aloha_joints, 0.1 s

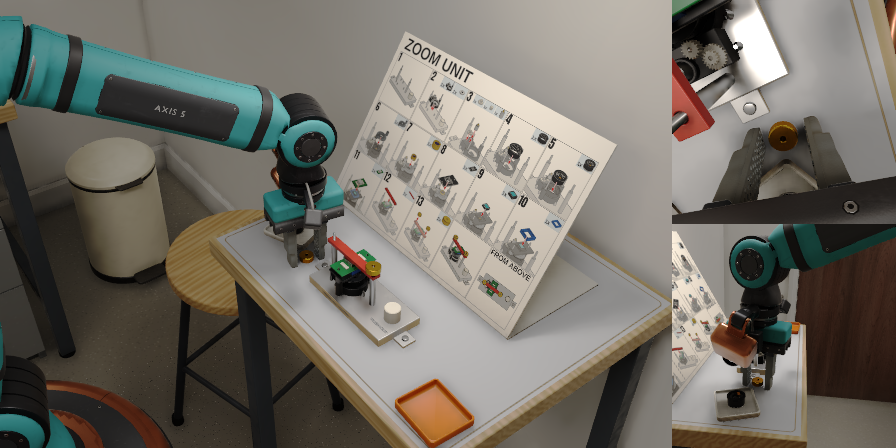R joints 24 -6 122 0 64 -95, 516 -204 12, 0 0 -100, -94 33 0, 34. Camera -96 -921 814, 54 57 -62, 72 -69 -1
[0.420, -0.104, 2.127, -0.002, 1.117, -1.655, 0.31]

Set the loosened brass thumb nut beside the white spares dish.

[0.425, -0.122, 2.097, -0.001, 1.166, -1.494, 0.31]
